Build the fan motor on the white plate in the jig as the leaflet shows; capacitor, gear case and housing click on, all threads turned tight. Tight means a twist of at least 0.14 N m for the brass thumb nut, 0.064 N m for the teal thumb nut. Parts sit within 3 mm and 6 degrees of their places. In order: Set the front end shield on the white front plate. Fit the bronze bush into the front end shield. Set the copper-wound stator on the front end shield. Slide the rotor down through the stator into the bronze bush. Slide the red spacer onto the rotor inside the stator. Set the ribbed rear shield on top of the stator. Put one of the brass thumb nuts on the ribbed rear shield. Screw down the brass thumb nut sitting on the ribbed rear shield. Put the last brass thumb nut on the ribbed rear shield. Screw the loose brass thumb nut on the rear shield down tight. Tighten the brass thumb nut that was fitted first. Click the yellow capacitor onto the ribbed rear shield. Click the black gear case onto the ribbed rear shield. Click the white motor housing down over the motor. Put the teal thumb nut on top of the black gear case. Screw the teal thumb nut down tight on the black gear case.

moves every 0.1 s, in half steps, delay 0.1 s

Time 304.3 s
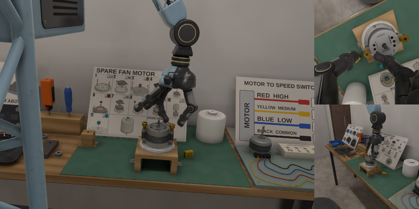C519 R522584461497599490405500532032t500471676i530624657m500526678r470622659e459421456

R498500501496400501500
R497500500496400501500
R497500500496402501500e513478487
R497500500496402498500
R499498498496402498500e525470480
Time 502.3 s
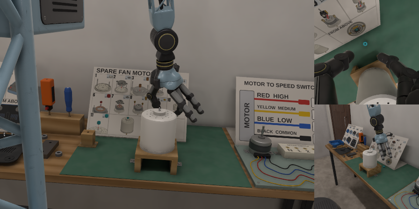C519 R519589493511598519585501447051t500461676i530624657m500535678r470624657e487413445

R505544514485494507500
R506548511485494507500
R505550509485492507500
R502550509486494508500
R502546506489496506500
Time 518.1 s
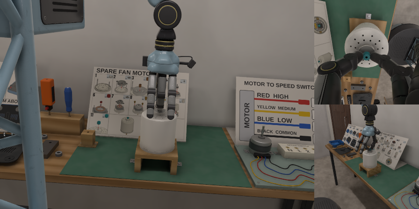C519 R510572462500600502500502400013t500480676i530607670m500517678r470606670e456402448

R500500500500530500500
R500500500498558501500
R500500500498570501500
R500500500500572500500
R500500500500572500500
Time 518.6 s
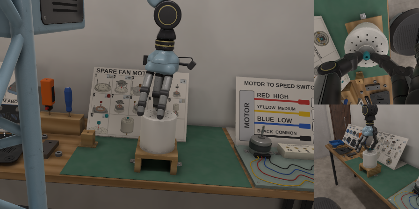C519 R510572462499600501460501409013t500480676i530607670m500517678r470606670e450405451

R501500502500574500500
R501500502500574500500
R500500500499572498500
R500500500498572501500
R501500502498572501500
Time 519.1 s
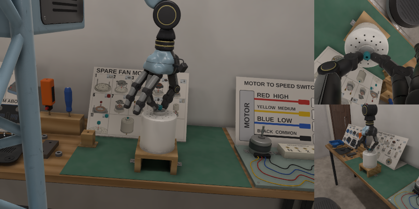C519 R510572462500600501411500454013t500481676i530607670m500518678r470606670e443410453

R500500500500572500500
R500500500500574500500
R500500500500574500500
R501500502500572500500
R500500500500572500500
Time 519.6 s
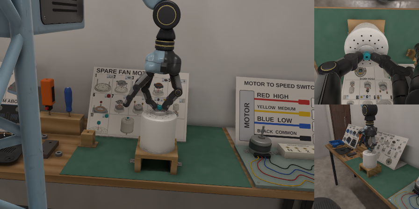C519 R510572462499600502402499520013t500481676i530607670m500518678r470606670e438413455

R502500499500572500500
R502500499498572501500
R500500500498574501500
R501500502500574500500
R500500500500572500500
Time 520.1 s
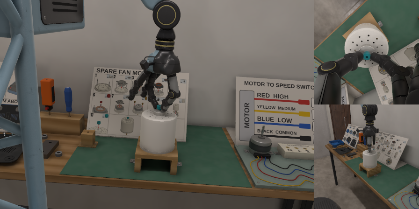C519 R510572462499600501436498577013t500481676i530607670m500518678r470606670e434417456

R500500500500572500500
R500500500500572500500
R500500500500572500500
R500500500498574501500
R500500500498574501500
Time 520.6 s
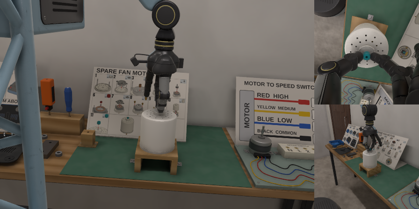C519 R510572462500600502498498600013t500481676i530607670m500517678r470606670e431419457

R500500500500572500500
R500500500500572500500
R500500500500572500500
R501500502500574500500
R501498502500574500500
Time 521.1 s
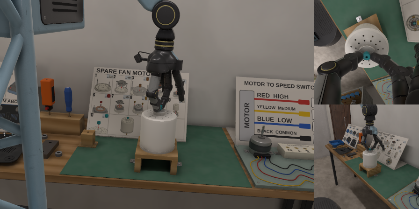C519 R510572462500600501561499579013t500481676i530607670m500517678r470606670e428421458

R501500502500568500500
R500500500500542500500
hold
hold
hold
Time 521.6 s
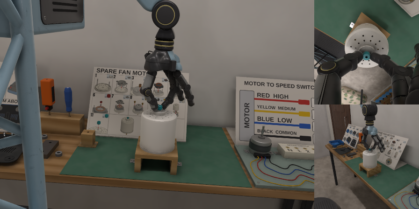C519 R510572462500600501587500550013t500480676i530607670m500517678r470606670e427422458

R500500500500500500500t500502499m500497499
Rt500500501m500499500
Rt500499500m500501500
hold
Rt500499500m500501500
Rt500498500m500502500
Rt500496500m500503500
hold
Rt500499500i500508495r500509495
Rt500500499i500513491r500512492
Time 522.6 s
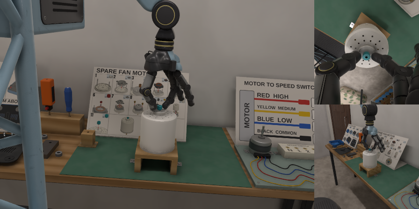C519 R510572462500600501587500550022t500476677i530608670m500521678r470608669e427422458

Ri500514490r500513491
Ri500510492r500510492
Ri500506495r500507494
Rr500505496
Ri500503497
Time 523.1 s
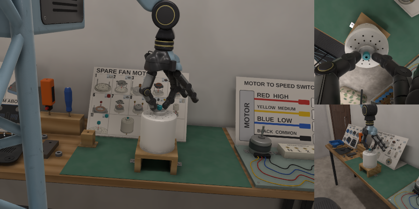C519 R510572462500600501587500550022t500476676i530623659m500521678r470623658e427422458

Ri500502498
R500500500500486500500
R500500500500462500500i500503497
R502500499500444500500i500503497
R502500499500438500500
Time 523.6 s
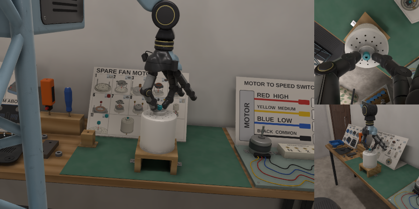C519 R510572462500600501572499569022t500476676i530623659m500521678r470625657e428422458

R500498500500436500500
R500498500500438500500
R500500497502438499500
R500500497502438499500
R500500500500438500500
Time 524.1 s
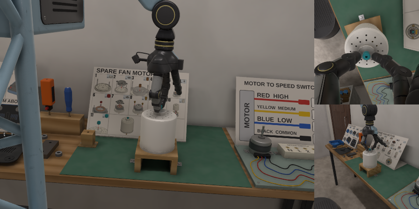C519 R510572462500600502523498597022t500476676i530622659m500521678r470625657e431419457

R500500500500438500500
R500500500500438500500
R502500499500438500500
R502500499500436500500
R500500500500436500500
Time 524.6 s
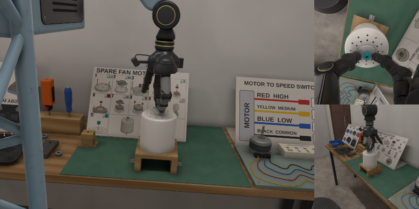C519 R510572462499600502465498594022t500476676i530622659m500521678r470625657e434416456

R499498498500438500500
R499500498500438500500
R500500500502438499500
R501500502502438499500
R500498500500438500500
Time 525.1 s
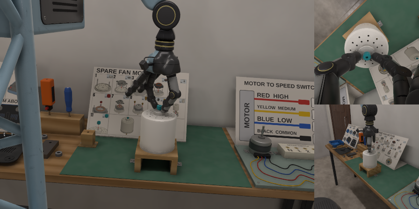C519 R510572462499600502419498559022t500476676i530622659m500521678r470625657e438413455

R500500500500438500500
R500500500500438500500
R500500500500438500500
R500500500500438500500
R498500501502438499500
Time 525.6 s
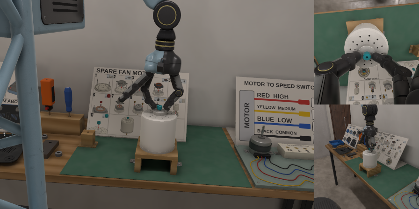C519 R510572462499600501400499505022t500476676i530622659m500521678r470625657e442411454

R498500501502438499500
R500500500500438500500
R502500499500438500500
R500498500500452500500
R499498498500476500500
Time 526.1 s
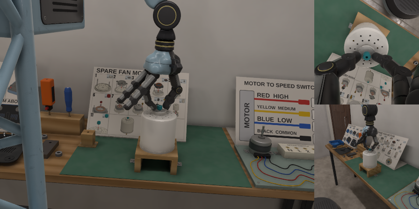C519 R510572462499600501412500453022t500476676i530622659m500521678r470625657e446407452

hold
hold
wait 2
R500500500
hold
hold
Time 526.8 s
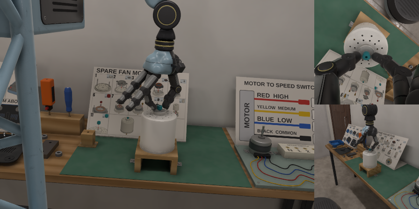C519 R510572462499600501413500451022t500476676i530622659m500521678r470625657e446407452

Rt500503500i500502498m500496499
Rt500505500m500494499
Rm500494500
Rt500505500i500503497m500495500
Rt500501499m500498499
Rt500503498i500500499m500495497r500497503
Ri500497502r500494505
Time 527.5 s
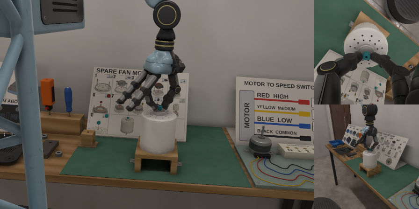C519 R510572462499600501413500451014t500479676i530620661m500517678r470624658e446407452

Rt500505499i500496503m500493498r500492506
Ri500498501r500493505
Rt500504499i500501499r500492506
Ri500502498r500492505
Rr500492505
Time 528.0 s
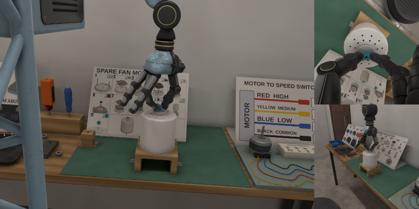C519 R510572462499600501413500451013t500480676i530610669m500517678r470612667e446407452

hold
Ri500505497r500497502
hold
hold
R500500500500516500500
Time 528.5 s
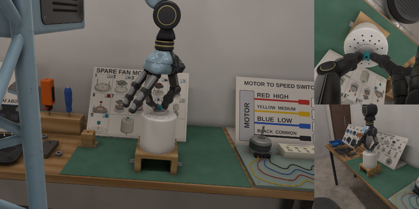C519 R510572462499600501413500451013t500480676i530613667m500517678r470606670e446407452

R500500500500544500500
R500500500500566500500i500499500
R500500500500574500500
R500500500500574500500i500498501
R500500500500574500500i500495503
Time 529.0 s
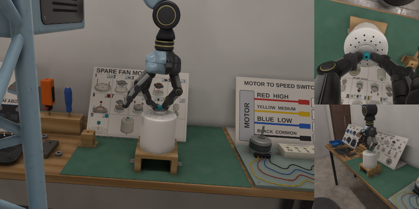C519 R510572462499600502400499504013t500480676i530612667m500517678r470606670e442410454

R500500500500574500500i500494504
R500500500498572501500
R503500500498572501500
R503500500500574500500
R500500500500574500500
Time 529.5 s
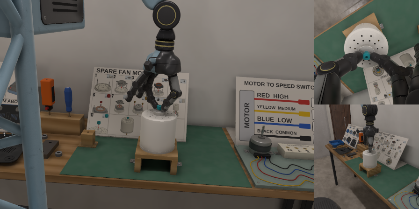C519 R510572462499600502425498566013t500480676i530606671m500517678r470606670e437414455

R500500500500572500500
R501500502500572500500
R500500500500574500500
R502500499500574500500
R502500499498574501500
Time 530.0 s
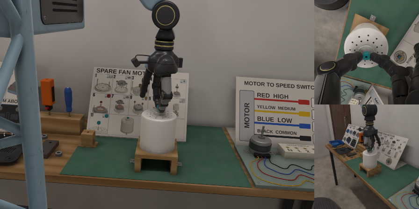C519 R510572462500600502483498598013t500480676i530606671m500517678r470606670e433417456

R500500500498574501500
R500500500500572500500
R500498500500572500500
R500500500500574500500
R500500500500574500500
